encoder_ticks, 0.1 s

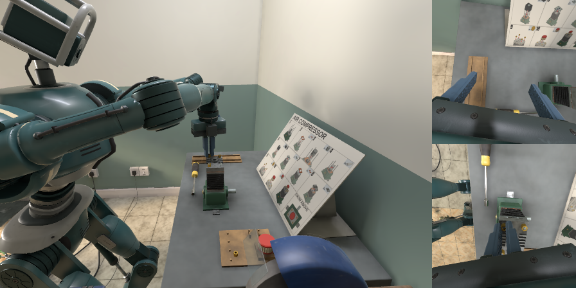R joints 106 -5 -100 73 -71 84 -31, 441 102 177, -1 1 -100, 96 28 0, 9. L joints 91 72 -78 116 -101 76 35, 490 308 212, 49 -9 -87, -18 -98 0, 98. Torso joints 393. Base. Camera 432 -598 497, 4 92 -38, 100 -5 -1
3252,1993,909,2874,1239,3003,1693,9,3079,2869,1156,3368,895,2912,2441,98,393,0,0,2048

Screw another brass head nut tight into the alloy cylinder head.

3271,1986,884,2873,1263,2987,2024,6,3079,2869,1156,3368,895,2912,2441,98,393,0,0,2048
